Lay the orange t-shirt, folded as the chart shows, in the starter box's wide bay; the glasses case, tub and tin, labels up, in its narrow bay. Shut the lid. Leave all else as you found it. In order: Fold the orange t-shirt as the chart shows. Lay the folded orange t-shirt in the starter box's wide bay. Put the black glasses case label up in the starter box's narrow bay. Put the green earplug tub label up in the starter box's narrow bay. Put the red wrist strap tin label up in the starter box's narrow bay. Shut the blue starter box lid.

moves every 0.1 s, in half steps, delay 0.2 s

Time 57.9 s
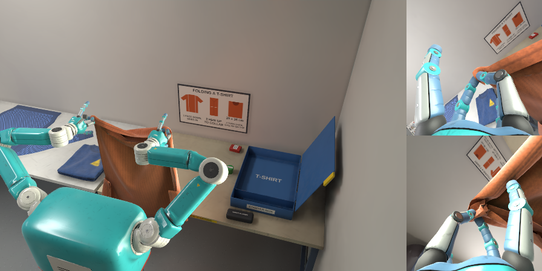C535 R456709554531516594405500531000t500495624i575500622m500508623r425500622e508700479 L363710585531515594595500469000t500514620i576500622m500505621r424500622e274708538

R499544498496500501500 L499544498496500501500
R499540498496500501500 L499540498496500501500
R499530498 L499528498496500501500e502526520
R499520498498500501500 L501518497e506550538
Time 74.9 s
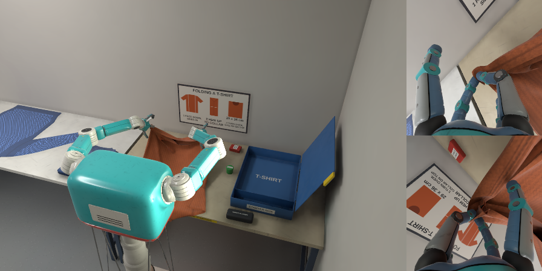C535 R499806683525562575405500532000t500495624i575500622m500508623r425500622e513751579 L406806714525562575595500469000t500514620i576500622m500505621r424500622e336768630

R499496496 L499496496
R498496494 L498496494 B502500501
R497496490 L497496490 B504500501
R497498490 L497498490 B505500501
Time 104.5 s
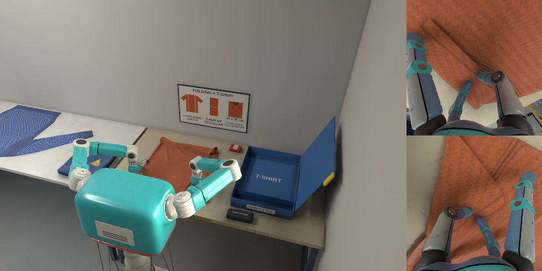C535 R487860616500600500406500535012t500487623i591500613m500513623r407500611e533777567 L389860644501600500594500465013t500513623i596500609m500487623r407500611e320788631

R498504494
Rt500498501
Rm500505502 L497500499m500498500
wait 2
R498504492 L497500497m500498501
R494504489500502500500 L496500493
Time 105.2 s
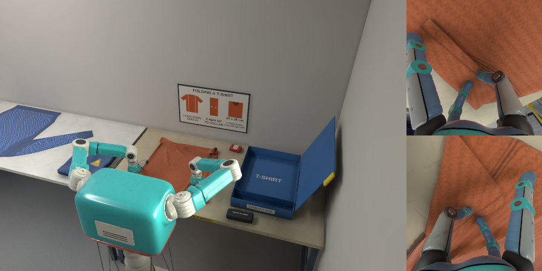C535 R487860616500600500406500535013t500487623i591500613m500513623r407500611e533776567 L389860643501600500594500465014t500514623i596500609m500487623r407500611e320788630

R491504484m500505502 L492500490499502503500
R489504480 L490500489
R488504477498502501500 L489500487500502500500
R486504475m500505502 L488500483
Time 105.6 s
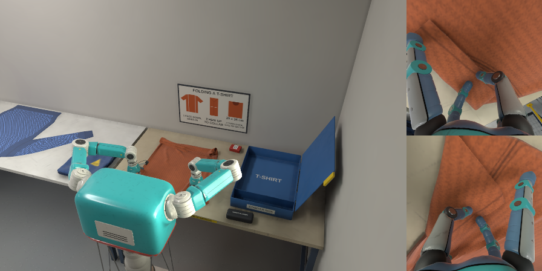C535 R486860614500600501407500536013t500487623i591500613m500513623r407500611e533776566 L388860642500600500594500465014t500513623i596500609m500486623r407500611e319788630

R486504475500502500500 L488500483500504500500
R486504475500502500500 L489500485m500499501
R486504475498502501500 L489500485500502500500
R486504475498502501500 L489500485500502500500
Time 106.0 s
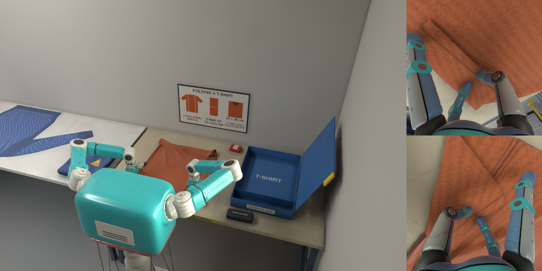C535 R483860609500600501407500537014t500487623i591500613m500514623r407500611e534776565 L386860639500600500593500462014t500513623i596500609m500486623r407500611e316788629

R486504477500502500500 L489500485
R489504478 L489500485500502500500
R490504482498502501500 L492500488
R494504487m500504502 L496502493m500498501
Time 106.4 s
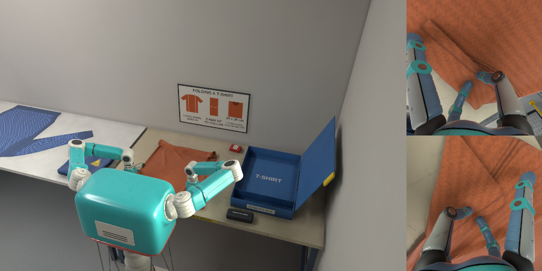C535 R481860605500600501408499538014t500487623i591500613m500514623r407500611e534776565 L384860636500600500592500462013t500513623i596500609m500487623r407500611e314788628

R495504491
L499500496
Lt500501501
hold
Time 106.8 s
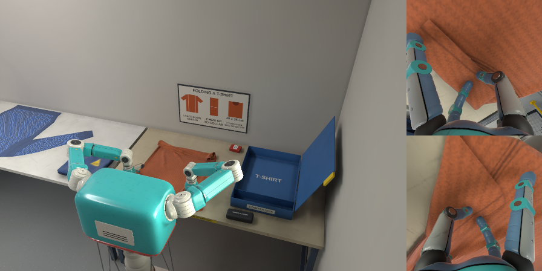C535 R479860603500600500408499539014t500487623i591500613m500514623r407500611e534776565 L383860635500600500592500461013t500513623i596500609m500487623r407500611e313787628

hold
R501504497 L498502501
R506504498 L494502502
R511504496 L491500505
R518504496m500503502 L488500508
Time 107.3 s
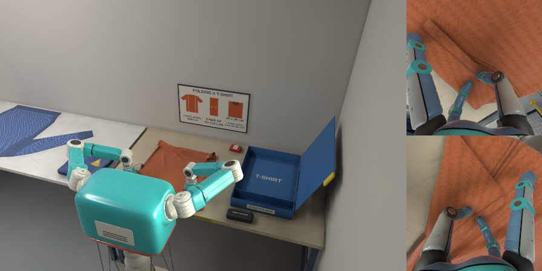C535 R480860603499600500408499539014t500487623i591500613m500514623r407500611e534776565 L382860635500600500592500461013t500513623i596500609m500487623r407500611e313787628

R522504497 L487502511
R524504496499500498500 L485500511
R525506498m500501501 L485500511
R525506498 L485500511
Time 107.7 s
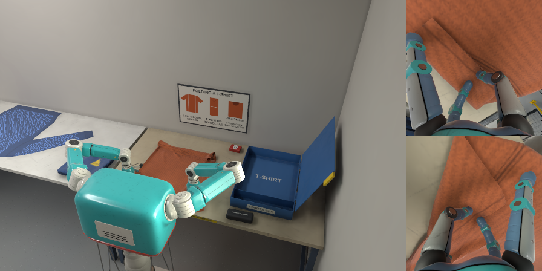C535 R483859603499600500408499539016t500487623i591500613m500516624r407500611e537775562 L380860637500600500592500461014t500514624i596500609m500487623r407500611e311787627

R527506498m500499500 L483500512t500499499
R528506495m500497500 L483500514
R528506495m500496499 L485500513t500498499e491488497
R526506496m500494498 L485500511e495490497
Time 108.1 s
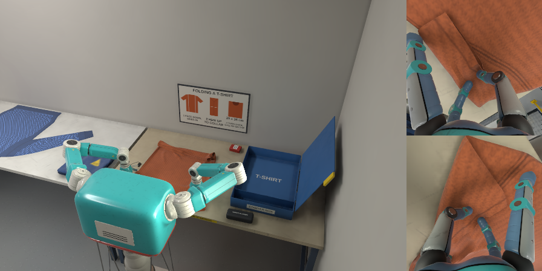C535 R488859602499600501408499539019t500486623i591500613m500518625r407500611e539775559 L376860640500600500592500461014t500514623i596500609m500487623r407500611e308786626

R527506498m500493498 L485500511
R522506497t500499500m500493498 L489500510
R518504496m500492498 L490498508m500497502
R514504498m500492497 L493498504
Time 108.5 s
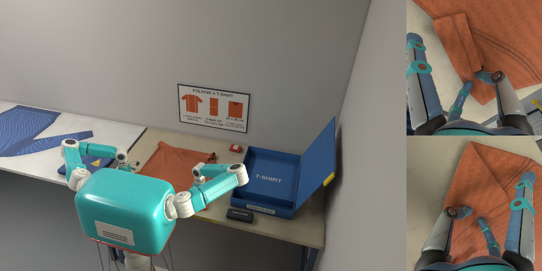C535 R492859602499600501408499539018t500486623i591500613m500517625r407500611e541775557 L374860642500600500592500461013t500514623i596500609m500487623r407500611e307784625

R510504497m500493497 Lt500498499m500499500
Rm500494498 Lm500501499
Rm500497499r497500497 Lm500502499
hold
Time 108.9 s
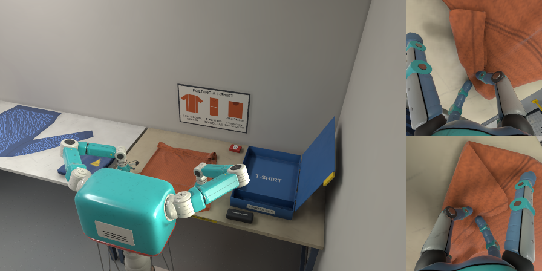C535 R494860602500600500408500539010t500487623i591500613m500510622r407500611e541775556 L373860642500600500592500461014t500513623i596500609m500485624r407500611e306784625

Rm500500501
Rm500501500 L500498500t500500501
R502500499m500502500 L498500501
R506500498m500502501 L495500504
R514500498m500502501e504494494 L488500508
R520500498t500497502m500502501 L485502511
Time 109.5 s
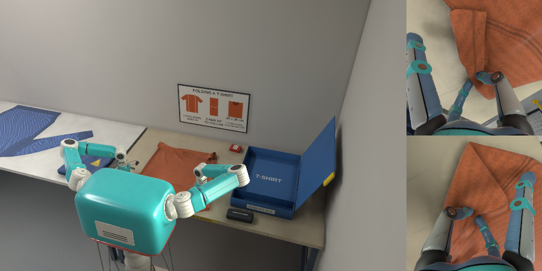C535 R495860602500600500408500539010t500487622i591500613m500511622r407500611e541775555 L372860643500600500592500461013t500513623i596500609m500487624r407500611e306784625

R523502499 L481502513t500500499
R525502498m500501501 L480502515
R527502498 L480502515
R527502498 L480502515t500498499
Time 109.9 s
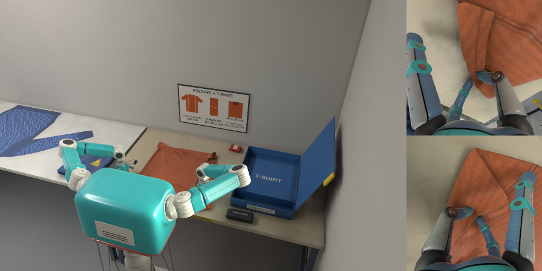C535 R498860602500600500408500539013t500487623i591500613m500513623r407500611e542774554 L370860645500600500592500461015t500515624i596500609m500487624r407500611e305784624

R527502498 L478502516t500497499
R525502498 L478502516t500496499
R525502498m500499499 L478504516t500495498
R525504498m500497498 L480504515t500494498
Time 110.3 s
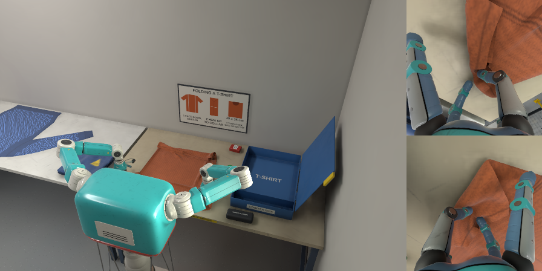C535 R504859601499600500408499539016t500486623i591500613m500516625r407500611e544773550 L365860649501600500592499461017t500517624i596500609m500487624r407500611e302783622

R520504498m500495498 L483504512t500493498
R516504499m500492497 L488504508t500492498
Rm500492497 L493504504t500494498
Rm500495498 Lt500501500
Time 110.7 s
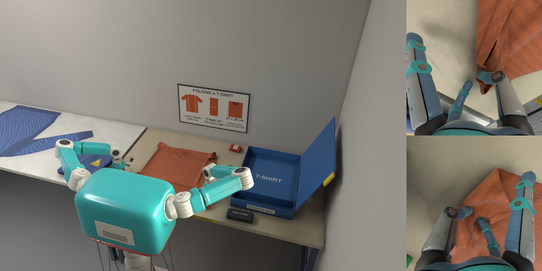C535 R507860601500600500408499539015t500486624i592500613m500515623r407500611e545773548 L362861651500600500592500461011t500511623i596500609m500487624r407500611e301783622

Lt500503501
Lt500504501
Rm500499500
hold
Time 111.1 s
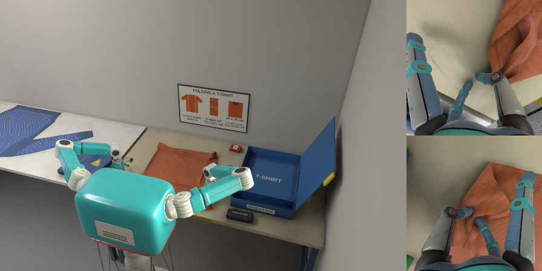C535 R508860601500600500408500539011t500487623i592500613m500511622r407500611e545773548 L362861651500600500592500461012t500512623i596500609m500487623r407500611e301783622

Rt500498501m500500501
Rm500501501
hold
Rm500502501
Rt500497501
Rm500503501
hold
Rm500503501
Rm500503501 Lt500504500m500496500
Rm500503501 L499494498t500512500m500487500
L499488498t500513500m500486500
L499482498
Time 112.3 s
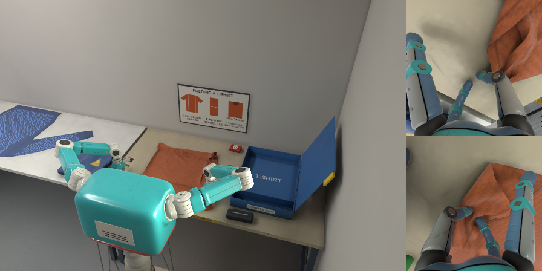C535 R508860601500600500408500539012t500487623i592500612m500512623r407500611e545773548 L362861651500600500592500461017t500515623i596500609m500485623r406500611e301783622

Rm500503502 L501478497500502500500
L503478495500510500500
Rm500503502 L505482490500518500500
L510484480500522500500
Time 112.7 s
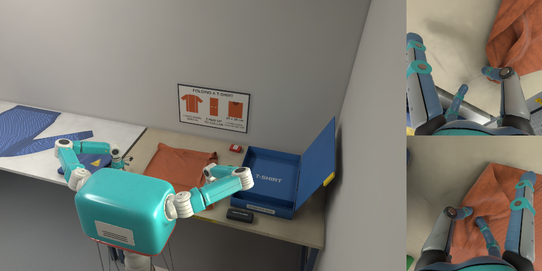C535 R508860601500600500408500539013t500487623i592500612m500513623r407500611e545773548 L362857651500600500591500459041t500527623i596500609m500473623r406500611e300781621

Rm500504501 L516486472500524500500
Rt500498501 L517490469500526500500
L517494469498526501500
L517500469498524501500
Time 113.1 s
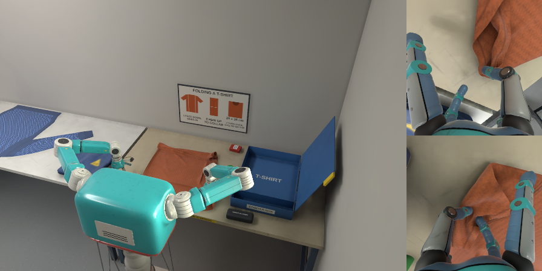C535 R508860601500600500408500539013t500486623i592500612m500513623r407500611e545773548 L365854646500600501583500444041t500527623i596500609m500473623r406500611e300780621

L518506471500522500500
L512510479500518500500
Rm500503502 L506514485500514500500
L504518492
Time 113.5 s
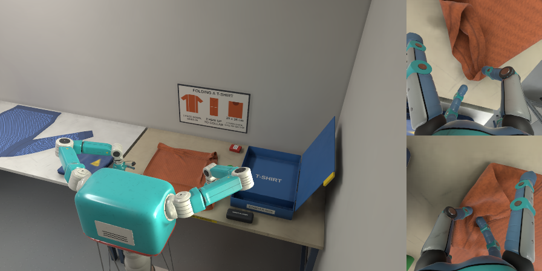C535 R508860601500600500408500539014t500486623i592500612m500514623r407500611e545773548 L369855640500600500572500430041t500527623i596500609m500473623r406500611e302781622

L501518497
L500514500500500500500
L500510500
hold
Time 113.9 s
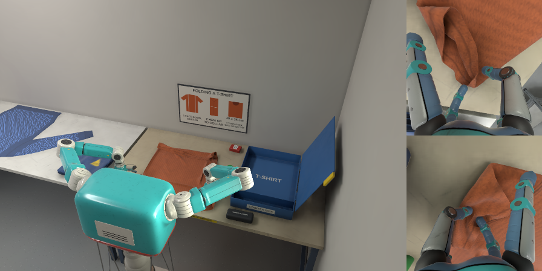C535 R508860601500600500408500539014t500486623i592500612m500513623r407500611e545773548 L369859639500600500568500427041t500527623i596500609m500473623r406500611e303783623

hold
Rt500499501
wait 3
L500500500
hold
Rm500503501
Rt500498500
Lt500501501
Lt500497501m500505500
L501500497t500495500
L503500495t500494500m500505500
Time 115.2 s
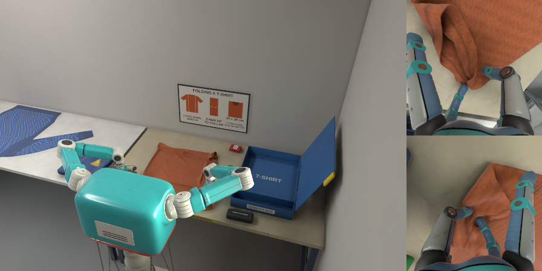C535 R508860601500600500408500539014t500487623i592500612m500514623r407500611e545773548 L369860639500600500568500427041t500527623i596500609m500473623r406500611e303784623

L503500495t500494500m500506500
L503500495t500495500m500505500
Rt500499501 L503500495t500495500m500506500
L503500495t500495500m500506500
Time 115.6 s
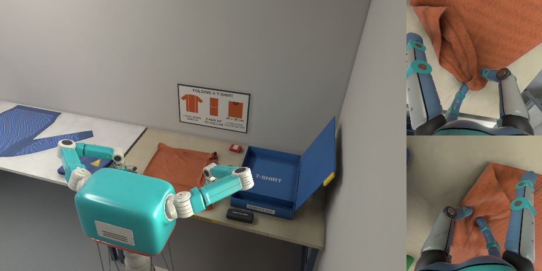C535 R508860601500600500408500539014t500486623i592500612m500513623r407500611e545773548 L370860638500600500568500427028t500520623i596500609m500479623r406500611e303784623

L503500495t500495500m500506500
L503500495t500495500m500506500
L503500495t500495500m500506500
L503500495t500495500m500506500
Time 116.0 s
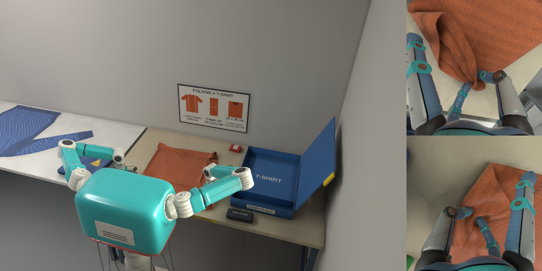C535 R508860601500600500408500539014t500487623i592500612m500514623r407500611e545773548 L371860638500600500568500427017t500515623i596500609m500485623r406500611e304784623

Rm500502502 L503500495t500495500m500506500
L503500495t500495500m500506500
L503500495t500495500m500506499
L503500495t500494500m500507501
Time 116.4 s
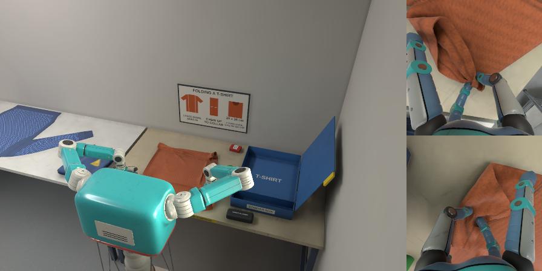C535 R508860601500600500408500539013t500487623i592500612m500514623r407500611e545773548 L371860637500600500568500427005t500509623i596500609m500491624r406500611e304784624

Rt500499501m500503501 L504502494t500496499m500504498
L504504492t500485491i498500502m500522486r499500499
Lt500474481i495500504m500538471r501500501
Lt500468473m500545458r504500503
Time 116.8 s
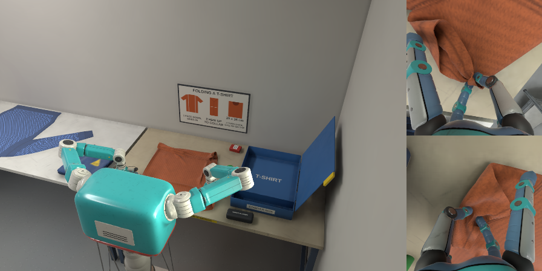C535 R508860601500600500408500539013t500487623i592500612m500513623r407500611e545773548 L372860636500600501568501427002t500507625i596500609m500492626r406500611e305784624

L499502498i495500504r505500504
Li495500504m500544458r506500504
Li495500504r506500504
Li494500504m500544457r505500504
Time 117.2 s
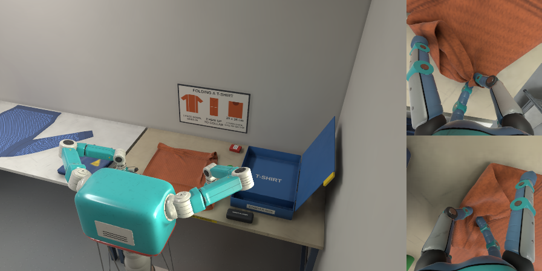C535 R508860601500600500408500539013t500487623i592500612m500513623r407500611e545773548 L372860636500600500568500427000t500507625i591500613m500494626r410500614e305784624

R501502497 L497502499i494500504r506500503
L496498499i494500504r505500503
R504502499 L492494501i495500503
R508502498 L490490501r504500502
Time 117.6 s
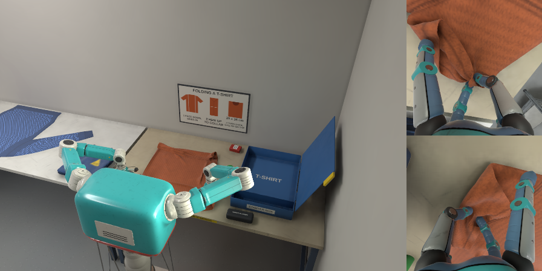C535 R508860601500600500408500539013t500487623i592500612m500514623r407500611e546773548 L372860636500600500568500427000t500507625i584500618m500494626r418500619e304784624

R510502497t500498500m500502500 L486490502500496500500
R512502498 L485490505500494500500i498500501
R512502498m500501500 L484492503500492500500r502500501
R510502497t500498501 L482494504500490500500r502500501
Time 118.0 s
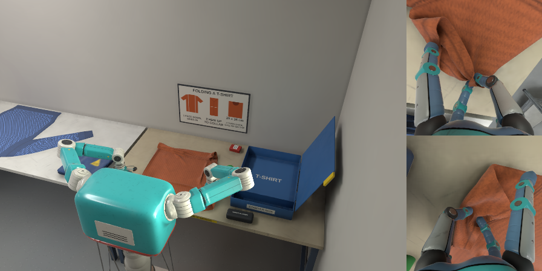C535 R509860601500600500408500539014t500487623i592500612m500515624r407500611e546773547 L370859636500600500569500428000t500507625i580500620m500494626r421500621e303783623

R510502497t500502499i504500496m500496498 L482494502500488500500
R512502498t500507497i502500498m500488495r499500499 L480494502500488500500i499500500
R512502498t500511494i499500501m500482490r502500502 L478494503500490500500r501500500
R510500499t500510494i497500502m500483490r505500504 L477496501500490500500i499500500
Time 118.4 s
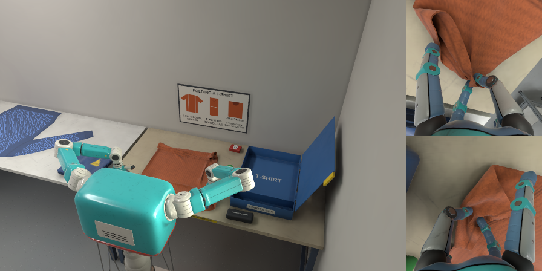C535 R511860601500600500408500539014t500487622i592500612m500515623r407500611e546773546 L366858637500600500574500433000t500507625i579500621m500494626r423500622e300782621

R508498498t500506497i496500503m500490494r505500504 L479496501500490500500i497500501r501500500
R508496498t500503499i496500503m500493497r505500504 L481498500500492500500
R506498498t500502500i494500504m500495498r504500503 L484498501500494500500
R504498499t500501500i496500503m500496499 L489498499500496500500
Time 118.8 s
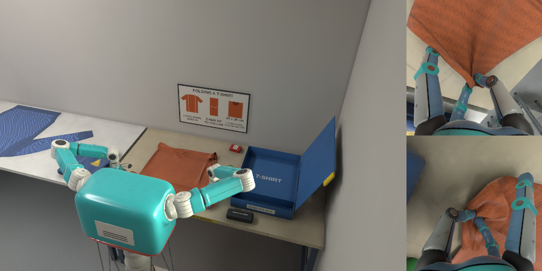C535 R513860601500600500408500539000t500493620i588500615m500507620r411500615e547773545 L361857638500600500580500440000t500507625i577500621m500494626r425500622e295780618

Rt500500501i499500501m500498500 L494498500
Rt500499501i501500499m500499500r499500499
Rt500499501i504500497m500500501r497500498
Rt500498501i505500496r496500497
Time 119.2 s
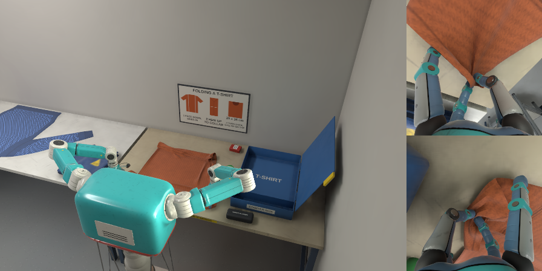C535 R514860601500600500408500539002t500493621i585500617m500508621r414500617e547773545 L359857638500600500581500441000t500507625i575500622m500494626r425500622e294780617

Ri507500495m500501501r494500496
Ri507500494r495500496
Ri507500495r495500496
Rt500499501i505500496r496500497
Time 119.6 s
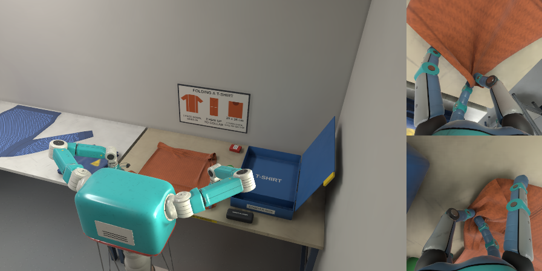C535 R514860601500600500408500539004t500492622i587500616m500509622r411500615e547773545 L359857638500600500581500441000t500507625i575500622m500494626r425500622e294780617

Ri505500496m500501501r498500498
Rr498500498
hold
Ri502500498
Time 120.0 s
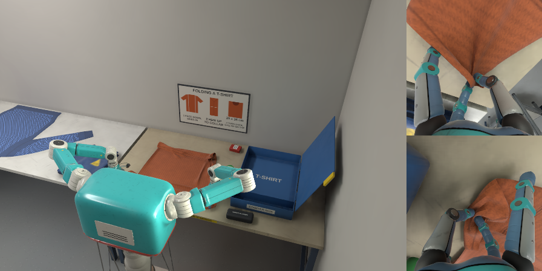C535 R514860601500600500408500539004t500491622i592500613m500509622r407500611e547773545 L359857638500600500581500441000t500507625i575500622m500494626r425500622e294780617

Rr496500497
hold
hold
hold
hold
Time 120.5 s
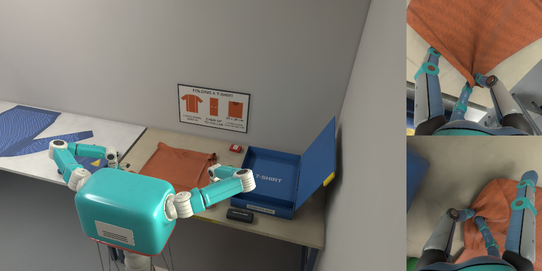C535 R514860601500600500408500539004t500491622i593500612m500509622r407500612e547773545 L359857638500600500581500441000t500507625i575500622m500494626r425500622e294780617

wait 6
Ri503500497
hold
hold
hold
hold
hold
R499490498500496500500
R499480498500488500500
R497478499500478500500
